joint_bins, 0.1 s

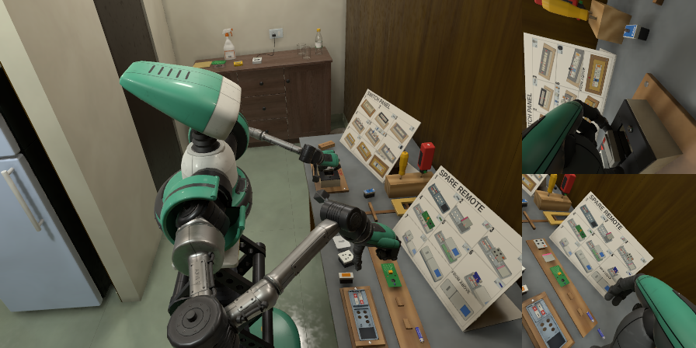R joints 121 87 -106 130 -94 63 -158, 412 -252 316, 1 0 -100, 91 41 1, 66, tips 16 6 125, 23 87 126, 6 87 126, -10 40 66, -21 39 60. L joints -9 70 -14 109 6 -61 39, 426 503 68, -1 61 -79, -100 -6 -3, 32, tips 11 -14 124, 17 -76 125, 6 -45 63, -10 -43 56, -22 -42 51. Torso joints 325. Base. Camera 213 -852 993, -6 83 -56, 99 0 -10

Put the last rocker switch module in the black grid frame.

128 128 128 128 128 128 128 176 128 128 128 128 128 128 128 128 128 128 128 128 128 128 128 128 128 128 128 128 128 128 91 128 128 128 128 128 128 128 128 128 128 128 128 128 128 128 128 128 128 128
